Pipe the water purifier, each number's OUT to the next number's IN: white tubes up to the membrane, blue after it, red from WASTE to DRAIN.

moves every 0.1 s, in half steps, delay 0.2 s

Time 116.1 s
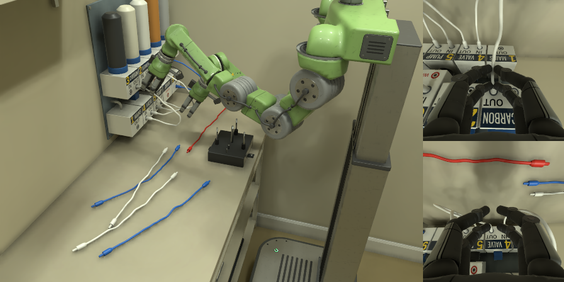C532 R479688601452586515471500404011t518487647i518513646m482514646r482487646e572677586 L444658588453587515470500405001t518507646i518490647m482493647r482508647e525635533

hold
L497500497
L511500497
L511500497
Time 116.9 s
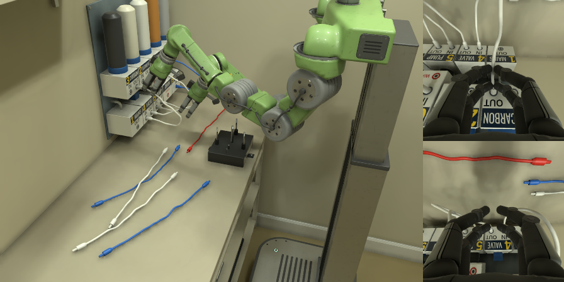C532 R478688601452587515471500404011t518487647i518513646m482514646r482487646e572677586 L445658588452587515470500404001t518507646i518490647m482493647r482508647e527637532

Lt500468478i500546464m500545463r500455464
Lt500485492i500525486m500523486r500477486
Lt500503499i500502498m500499498r500500498
Lt500506500i500496499m500494499r500505499
Lt500506500m500494499r500506500
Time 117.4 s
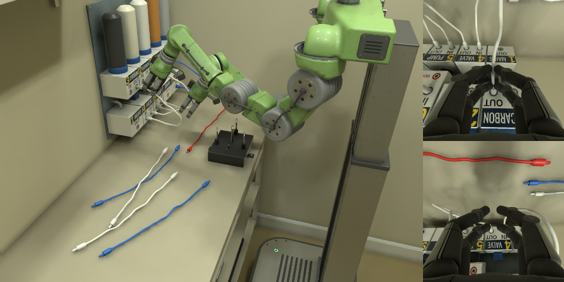C532 R478688601452587515471500404011t518487647i518513646m482514646r482487646e572677586 L445658587452587515471500404003t518509646i518490647m482492647r482509647e527637532

Li500495500m500494500r500505500
Lt500501500i500498500m500498500
R502498499 L502496499r500500501
R520494501499510498500 L514476495r500499500
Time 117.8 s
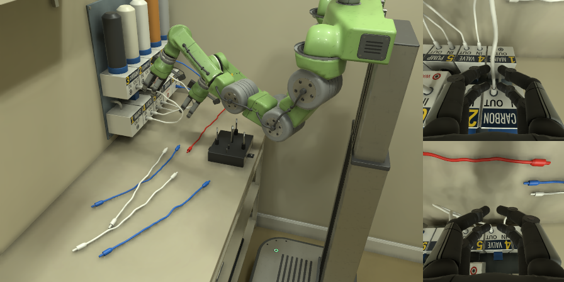C532 R478688601452587515471500404011t518487647i518513646m482514646r482487646e572677586 L445658588452587515471500404013t518515646i518486646m482486646r482515646e527637532

R543490503496524493500 L527452490
R568486517492538490500 L538444487500492498500
R584484536491548487500e510496501 L545452487498478493500e515460508
R584486559487556484500 L551470486497464489500
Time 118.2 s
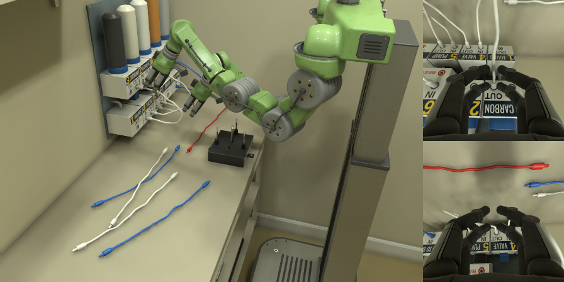C532 R484687602457588518460499408011t518487647i518513646m482514646r482487646e573677586 L448652587452587515471500404012t518514646i518486646m482486646r482514647e528635532

R571488576483560485500 L556490483498452485500
R556496587483564485500 L562518483499446481500
R546502588483564485500 L568534482499442481500
R535512581485564488500 L577548482499440481500
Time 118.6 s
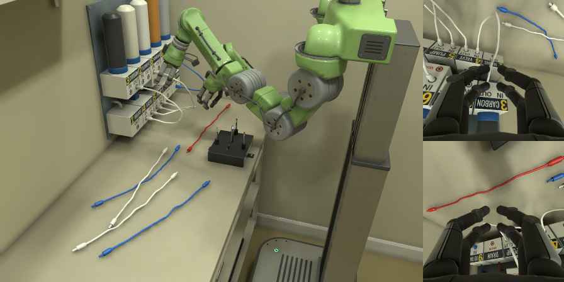C532 R500685615473594522427496431011t518487647i518513646m482514646r482487646e576674588 L459647583457590501498501400012t518514646i518486646m482486646r482514646e532629533

R527520573486562490500 L584554486499438481500
R523524564487560493500 L587564491501438482500
R522528559487556493500 L585572499500440484500
R522536559487556495500 L576584503502446484500e519516497
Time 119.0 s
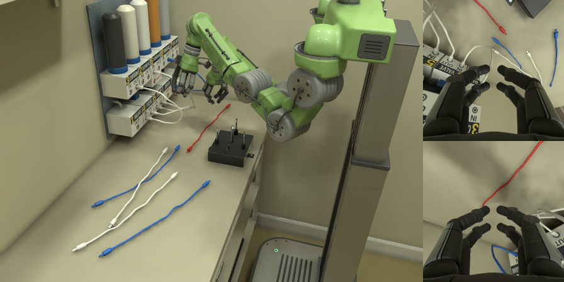C532 R508689634493598518403497476011t518487647i518513646m482514646r482487646e574665596 L478659580474595485545498411012t518514646i518486646m482486646r482514646e539630534

R525540564486558498500 L563594506504448484500e512526495
R528548567485558500500e494506523 L546604506510450486500e502548492
R530552568485558502500e510482532 L527608507516452487500e494572490
R528544559486550505500e510492532 L502608507521454491500e494546492
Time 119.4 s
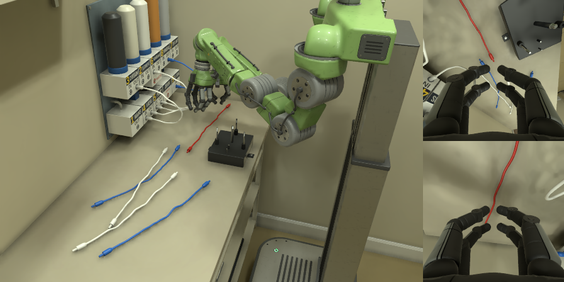C532 R512696645501600510401499513011t518487647i518513646m482514646r482487646e572665602 L491676581489598481572494431012t518514646i518486646m482486646r482514646e542633533

R525538546490540506500 L484606506524456494500
R516524527495524503500 L471594507523464498500
R506508510500508502500 L465574508520472501500
L474542506514484502500
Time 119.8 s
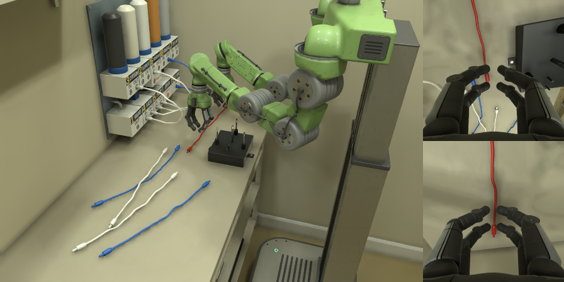C532 R518707657500600499411501546011t518487647i518513646m482514646r482487646e574665609 L490701584500600494591497459012t518514646i518486646m482486646r482514646e540649529

hold
L499498498
hold
L500498498
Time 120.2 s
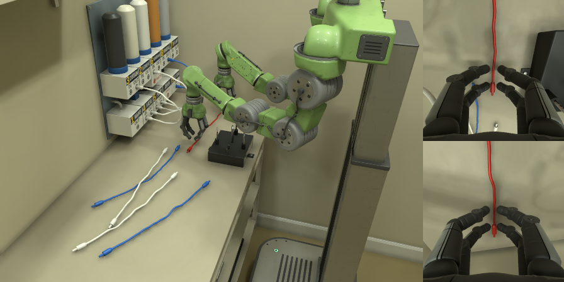C532 R518707657500600500411500546011t518487647i518513646m482514646r482487646e574666609 L486707585500600500594500466012t518514646i518486646m482486646r482514646e538653529

hold
L499500498
R499498496 L497500497
R499498496
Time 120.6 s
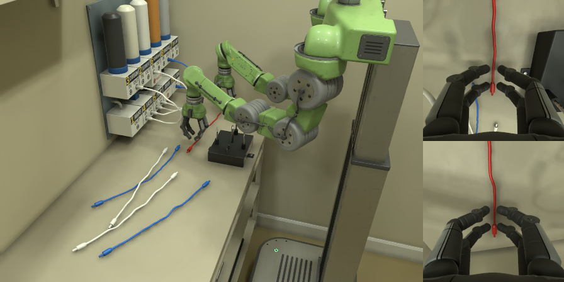C532 R518707657500600500411500546011t518487647i518513646m482514646r482487646e574666609 L486707585500600500594500465012t518514646i518486646m482486646r482514646e538654528

hold
R500498498
hold
R501506502500502500500 L501506496
R505528512500504500500 L501528490500504500500
R508542518500504500500 L499542487500506500500
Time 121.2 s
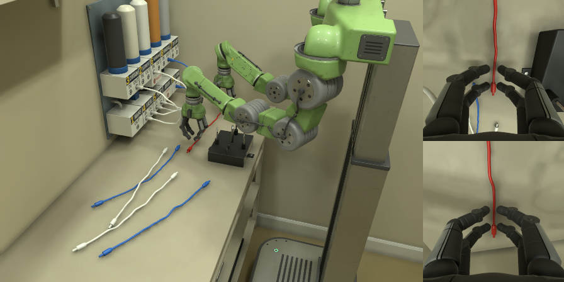C532 R517707657500600500411500546011t518487647i518513646m482514646r482487646e574666609 L486707585500600500594500465012t518514646i518486646m482486646r482514646e538654528

R505540512 L500540492
R501526502 L499526496
L501512496
hold
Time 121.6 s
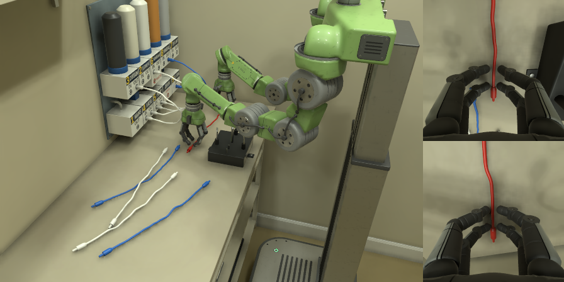C532 R518715660500600499412501548011t518487646i518513646m482514646r482487646e574669610 L486715584500600500593500463012t518514646i518486646m482486646r482514646e538657527

Lt500493497i500510496m500510496r500490496
Rr500499501 L500504498t500486494i500520491m500520491r500480491
Rt500504500i500497500m500497500r500503500 Lt500478489i500531483m500531482r500469482
Ri500496500m500496500r500504500 Lt500470479i500541467m500543466r500457466
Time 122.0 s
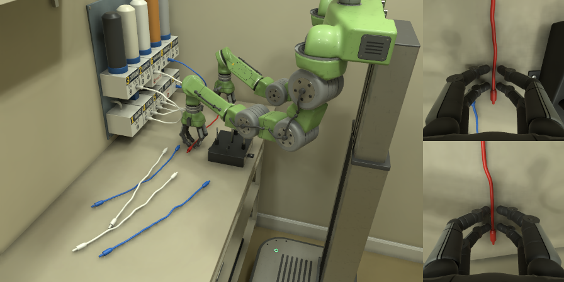C532 R518715660500600500412500548010t518487646i518513646m482513646r482487646e574670610 L486715584500600500593500463003t518510645i518491644m482490645r482509645e538658527

Rt500504500 Lt500467476i500544462m500545461r500454461
Rt500504500i500496500m500496500r500504500 Lm500545462
Rt500504500i500496500m500496500r500504500 Li500544463
Rt500505500i500495500m500495500r500505500
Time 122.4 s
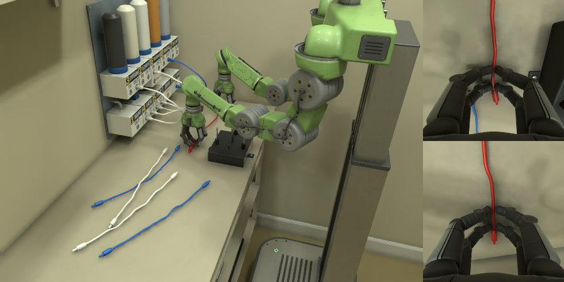C532 R518715660500600500412500548003t518491646i518510646m482510646r482490646e574670610 L486715584500600500593500463000t518508644i518492644m482492644r482508644e538658527

Rt500506500i500494500m500494500r500506500
R503506497t500507499i500493499m500493499r500507499
Rt500502499i500498499m500492499r500508499
Rt500509496i500489495m500489495r500511495
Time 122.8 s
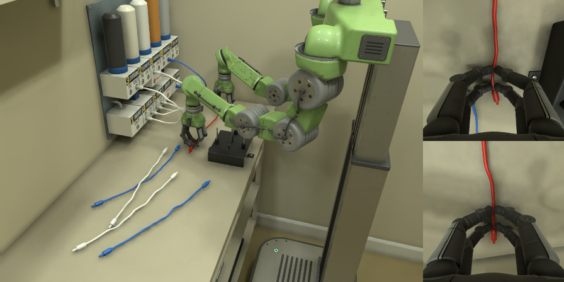C532 R518714660500600500412500548001t518492648i518509648m482509648r482491648e574669610 L486715584500600500593500463000t518508644i518493644m482492644r482508644e538658527

Rt500524486i500467480m500467480r500532480
Rt500537474i500452461m500452460r500548460
R503498495500498500500t500542467i500447450m500447450r500553450 L502490499500502502500
R504476493502490499500 L509464498498508501500
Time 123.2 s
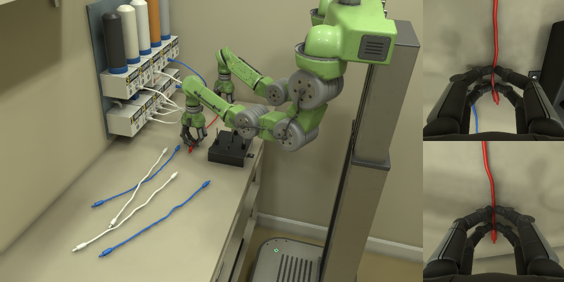C532 R518714660500600500412500548000t518493648i518509648m482509648r482492648e574669610 L486715584500600500593500463000t518508644i518493644m482492644r482508644e538658527

R502452486506478500500 L521432499495518505500
R498436475510460501500 L535408501490532508500
R497440464515444500500 L544394505487544511500
R494450457516436500500 L543388511484550513500
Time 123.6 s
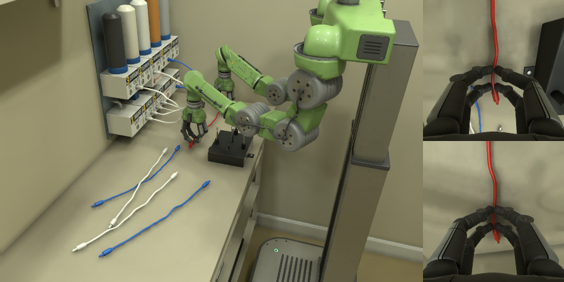C532 R518710659500600502409499541000t518493648i518507647m482509648r482493647e575668609 L487709584498600498590501457000t518508644i518493644m482492644r482508644e540655527

R492464450518434503500 L535388517484554513500
R489474448517432504500 L520390526484556514500
R484482448517428506500 L506394533485558517500
R475488452516424510500 L486400540487560517500
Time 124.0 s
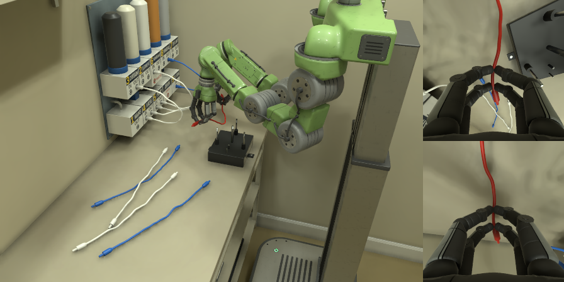C532 R517700651496599513400496498000t518493648i518507647m482509648r482493647e578666602 L495686586487599491571503429000t518508644i518493644m482492644r482508644e546643530

R462496463517424513500e522514479 L464416544489562518500e491460535
R436502484517426513500 L441442547491562520500
R414508505515432514500 L426466547495560519500
R400514526515440514500 L421484544497554518500
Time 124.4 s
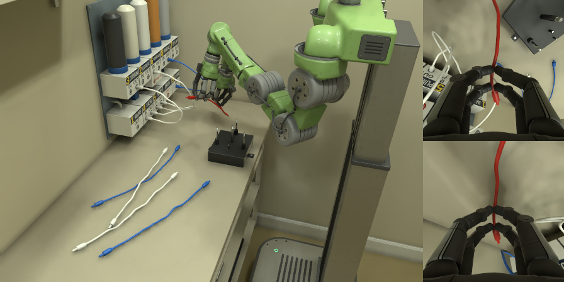C532 R509697642478595520420493440000t518493648i518507647m482509648r482493647e584669595 L490665596469595492528501404000t518508644i518493644m482492644r482508644e545630538

R397520540515450514500 L423498536500548516500
R399526540515456514500 L425504526502544515500
R404528535513462514500 L430506515505538514500
R419528527512470511500 L443506506505530512500
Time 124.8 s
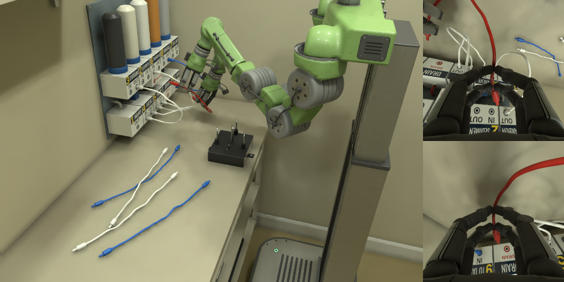C532 R488701648462591517452496412000t519493648i518507647m482509648r482493647e573670601 L473662605457590503491499400000t518508644i518493644m482492644r482508644e539631541

R441522520510480511500 L459506500504522509500
R471512509 L478504496503512505500
R493502504501498502500
R502498500
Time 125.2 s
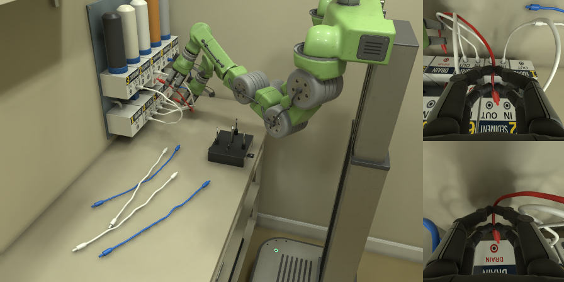C532 R473706653453587515469500405000t519493648i518507647m482509648r482493647e567669605 L462663607453587513472500404000t518508644i518493644m482492644r482508644e536634540

hold
hold
hold
hold
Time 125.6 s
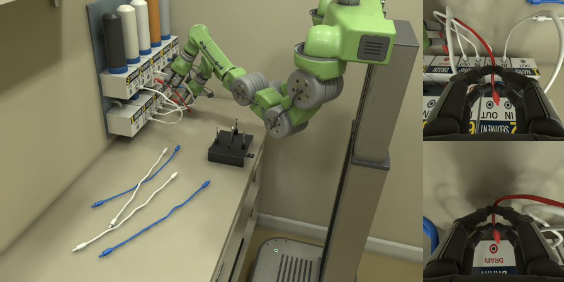C532 R472707653452587515470500405000t519493648i518507647m482509648r482493647e567669605 L462663607452587515471500404000t518508644i518493644m482492644r482508644e536634540

hold
L503498497
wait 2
R486492515
R472488528
